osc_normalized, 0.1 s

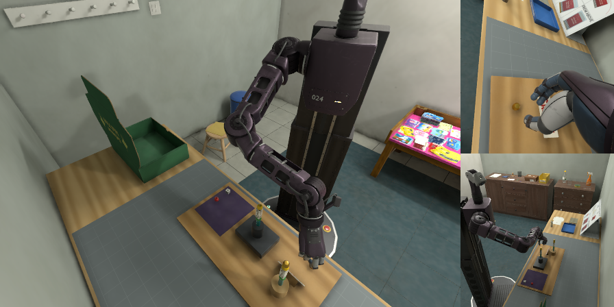R 488 85 83, -16 -3 -99, 86 48 -16, 25, tips 13 22 104, 20 60 105, 5 60 105, -8 34 55, -18 33 50. Base. Camera 864 35 727, -67 -36 -65, -45 89 -2

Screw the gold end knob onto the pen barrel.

[0.002, 0.022, -0.033, -0.031, -0.010, 0.015, 0.29, 0.000, 0.000, 0.000, 0.000, 0.000, 0.000, 0.000, 0.000, 0.000, 0.000, 0.000, 0.000, 0.000, 0.000, 0.000, 0.000, 0.000, 0.000]
